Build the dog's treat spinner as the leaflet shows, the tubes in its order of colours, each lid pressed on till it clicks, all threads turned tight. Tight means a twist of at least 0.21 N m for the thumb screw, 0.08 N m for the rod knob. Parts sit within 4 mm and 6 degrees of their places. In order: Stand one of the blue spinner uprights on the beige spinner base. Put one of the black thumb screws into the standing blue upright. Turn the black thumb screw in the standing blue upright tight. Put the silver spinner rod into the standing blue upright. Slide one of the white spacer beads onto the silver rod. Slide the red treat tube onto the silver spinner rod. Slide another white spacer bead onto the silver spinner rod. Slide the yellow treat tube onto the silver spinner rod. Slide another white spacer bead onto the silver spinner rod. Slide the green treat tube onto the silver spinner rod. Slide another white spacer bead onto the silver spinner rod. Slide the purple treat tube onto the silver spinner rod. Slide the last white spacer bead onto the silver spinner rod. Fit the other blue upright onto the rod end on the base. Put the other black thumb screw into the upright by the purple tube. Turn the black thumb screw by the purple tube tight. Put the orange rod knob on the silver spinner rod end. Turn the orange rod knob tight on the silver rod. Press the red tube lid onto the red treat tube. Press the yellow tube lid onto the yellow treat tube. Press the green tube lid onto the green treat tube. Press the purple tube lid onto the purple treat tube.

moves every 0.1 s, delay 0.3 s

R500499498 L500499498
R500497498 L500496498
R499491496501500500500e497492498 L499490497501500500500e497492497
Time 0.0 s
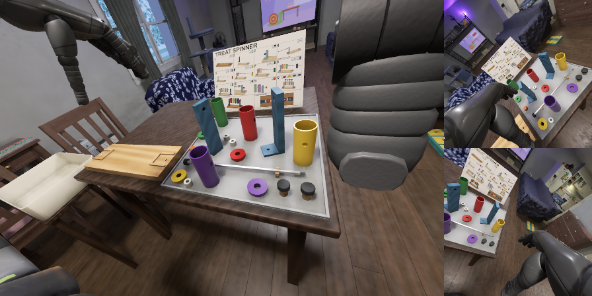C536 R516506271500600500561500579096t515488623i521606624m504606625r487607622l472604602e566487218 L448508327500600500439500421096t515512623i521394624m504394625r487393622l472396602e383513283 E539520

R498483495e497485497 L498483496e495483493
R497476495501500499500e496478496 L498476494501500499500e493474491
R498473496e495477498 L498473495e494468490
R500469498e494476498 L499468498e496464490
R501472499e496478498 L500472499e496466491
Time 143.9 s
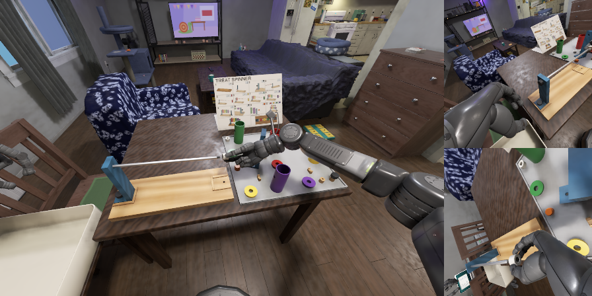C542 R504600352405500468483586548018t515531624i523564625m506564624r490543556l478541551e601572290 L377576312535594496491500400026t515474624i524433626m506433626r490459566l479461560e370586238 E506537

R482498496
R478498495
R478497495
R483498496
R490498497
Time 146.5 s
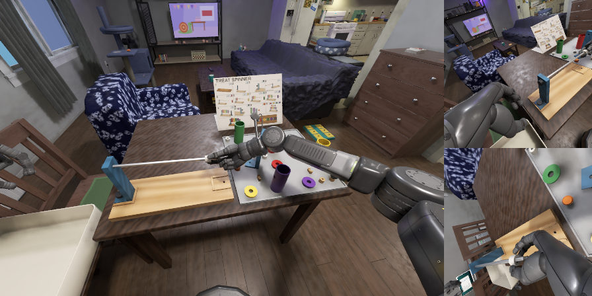C542 R490599349405500469484586548024t515528625i524567625m507568624r490543556l478541551e595572294 L377576312535594496491500400026t515474624i524433626m506433626r490459566l479461560e370586238 E506537

Rr500498505
Rr500500503l500500502
Rr500501503l500500502
Rr500500502
Rt501499500l500500502
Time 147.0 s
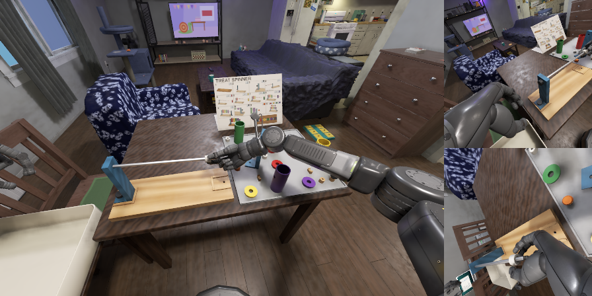C542 R490599349405500469484586548028t514526625i524569625m507568625r490540562l479539556e595572294 L377576312535594496491500400026t515474624i524433626m506433626r490459566l479461560e370586238 E506537

Rm500501500r500499501
Rt500499500r500499501
hold
R509500501t500494500i500506500m500505500r500500501
R522500503t500489500i500511500m500511500
R538498505502499498500t500484500i500516500m500515500e518494491
R549493505504498494500t500486500i500514500m500514500
R555486504507497490500
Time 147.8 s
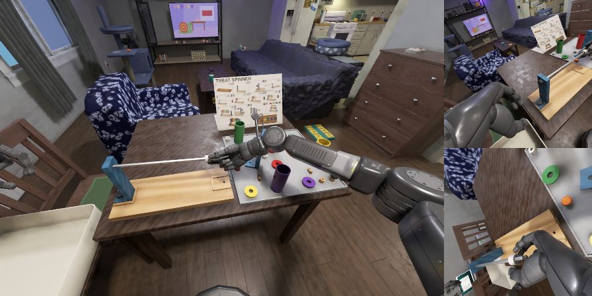C542 R492599349405500469484586548035t515522625i524572625m507572625r490540566l478539559e595572294 L377576312535594496491500400026t515474624i524433626m506433626r490459566l479461560e370586238 E506537

R555482502508496487500
R555479502509495485500
R555479502510495484500t500499500
R554479501510495484500e518472486
R554478500510495484500e517473485
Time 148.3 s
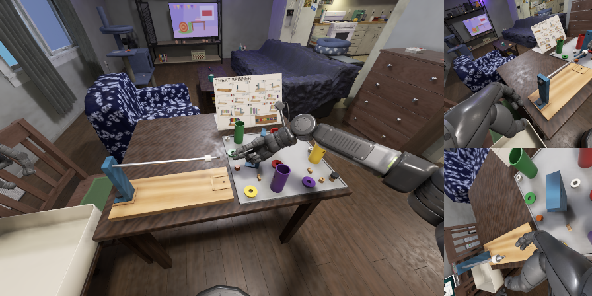C542 R516595351407516466495583555067t515506625i524588625m507588625r490540566l478539559e606565288 L377576311535594496491500400026t515474624i524433626m506433626r490459566l479461560e369586238 E506537

R554478501510495485500e514475487
R555479501510495484500
R554479501510495484500
R553478500510495484500
R548481500509495486500
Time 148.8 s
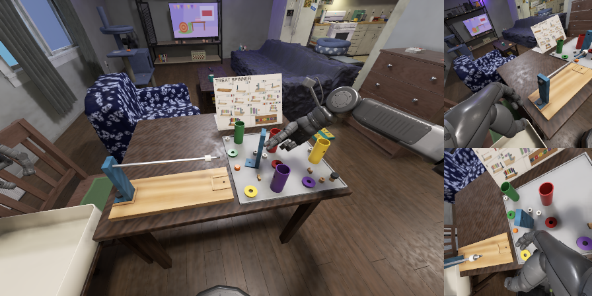C542 R543586352418546465511572569068t515505625i524588625m507588625r490540566l478539559e615553281 L377576312535594496491500400026t515474624i524433626m506433626r490459566l479461560e369586238 E506537

R540484500508496488500
R527489500505497492500
R513494500
hold
hold
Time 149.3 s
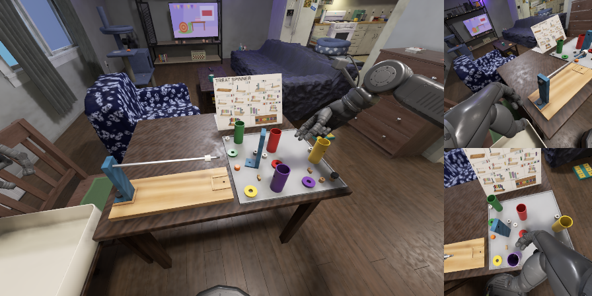C542 R567578352435569468521557580068t515505625i524588625m507588625r490540566l478539559e620545275 L377576312535594496491500400026t515474624i524433626m506433626r490459566l479461560e369586238 E506537

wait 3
B500499504
B500498515
B500495530
B500492545
B500490557
